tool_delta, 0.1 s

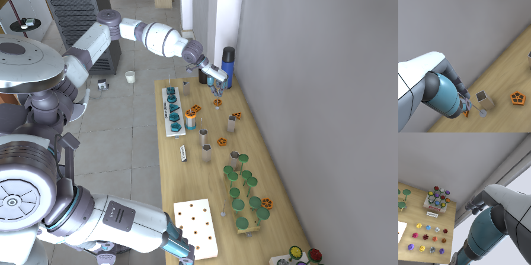R -93 485 177, 0 100 0, 99 0 -12, 119, tips 21 -14 152, 30 130 154, 6 130 155. L 105 842 1086, 11 99 -1, -97 11 20, 0, tips 21 -46 153, 25 -65 155, 9 -55 84. Base. Camera 1931, 0 72 69, 100 0 0

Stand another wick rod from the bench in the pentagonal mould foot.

R500500499500500500500t500500500 L517551490500501501500t501496498i501505498m500500500 B500500500
